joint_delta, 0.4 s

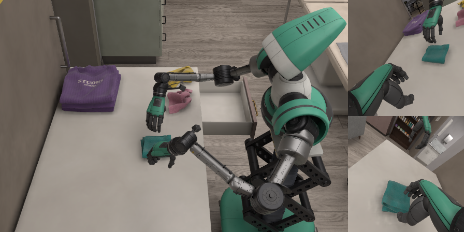R joints 55 23 -35 76 74 -80 -49, 570 -78 896, 1 8 -100, 21 97 8, 52, tips 15 13 124, 21 80 126, 4 81 125, -13 81 122, -27 83 110. L joints 54 57 -38 106 71 -70 3, 541 218 979, 2 -2 -100, -83 56 -3, 44, tips 15 -18 124, 21 -76 125, 4 -76 125, -12 -77 122, -28 -78 109. Torso joints 254. Base. Camera 498 1239 2139, 0 -74 -67, -100 -1 1

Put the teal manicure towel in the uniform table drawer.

R523456484430498510450501t500499500i500500500r500500500l500500500 L481524511505516513485501t500500500m500500500r500500500l500500500 B500500500
